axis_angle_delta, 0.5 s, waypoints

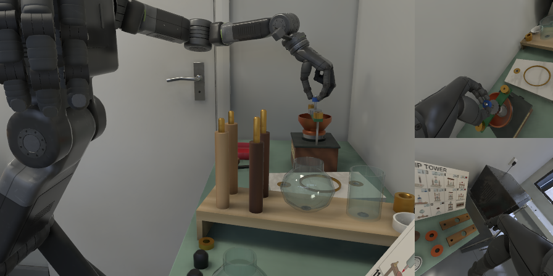R 288 -500 348, 0 0 -100, 50 -87 0, 96, tips 15 -12 123, 21 106 124, 4 106 125, -13 107 122, -28 104 102. L 587 280 220, -1 -1 -100, -93 38 0, 13, tips 15 -33 124, 24 -61 125, 6 -61 125, -10 -43 56, -22 -42 51. Base. Camera 440 -759 377, -15 95 -26, 99 15 -3

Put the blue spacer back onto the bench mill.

right position: 0.0 0.0 0.0
left position: 0.0 0.0 -1.7; rotation: 0.03 -0.19 0.98 0.1; gripper: 0.0; thumb: 0.1 -1.4 -0.4; index: -0.1 0.8 -0.2; middle: 0.0 0.7 -0.3; ring: 0.0 0.0 0.0; little: 0.1 0.1 0.0
base: 0.0 0.0 0.0
